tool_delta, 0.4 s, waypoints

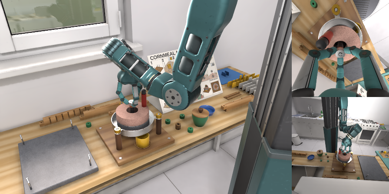R -65 468 787, 0 100 0, -59 0 -81, 22, tips 0 -20 152, 17 10 152, -17 10 152. Base. Camera 633, -1 50 87, 100 2 0

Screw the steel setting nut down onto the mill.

R500500500499500490506t500497500i503502500m497502500 B500500500
